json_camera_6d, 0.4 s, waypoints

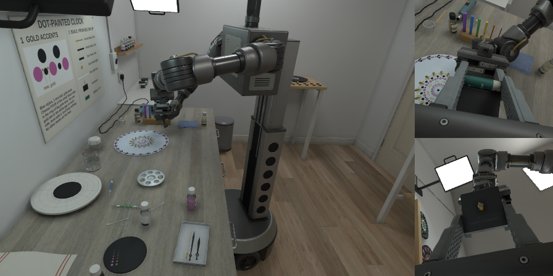R -240 -170 1276, 22 -13 -97, 97 -7 23, 55. L -237 -196 1255, -22 13 97, 97 -7 23, 49. Base. Camera 1436, 5 -89 -46
{"right": {"position": [-0.240, -0.170, 1.276], "rotation": [0.098, 0.989, -0.114, 0.971, -0.069, 0.230], "gripper": 0.055}, "left": {"position": [-0.237, -0.196, 1.255], "rotation": [-0.099, -0.989, 0.112, 0.971, -0.071, 0.230], "gripper": 0.049}, "base": [0.000, 0.000, 0.000]}

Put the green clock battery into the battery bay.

{"right": {"position": [-0.239, -0.171, 1.276], "rotation": [0.096, 0.989, -0.116, 0.970, -0.067, 0.232], "gripper": 0.045}, "left": {"position": [-0.238, -0.196, 1.255], "rotation": [-0.101, -0.988, 0.113, 0.970, -0.073, 0.231], "gripper": 0.064}, "base": [0.000, 0.000, 0.001]}
